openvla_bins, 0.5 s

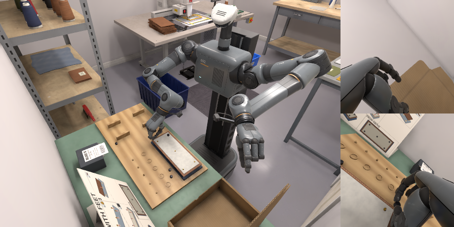R -80 124 1083, -3 76 65, -77 39 -50, 2, tips 16 32 107, 25 56 110, 6 45 63, -13 42 57. L 239 161 631, 1 100 -5, 1 5 100, 29, tips 17 -15 124, 26 -78 125, 6 -44 75, -13 -40 67. Base. Camera 884, -1 -75 -66

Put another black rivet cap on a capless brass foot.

131 135 132 128 128 128 0 128 128 128 128 128 128 128 128 128 128 128 128 128 128 128 128 128 128 78 128 128 128 128 128 128 128 128 128 128 128 128 128 128 128
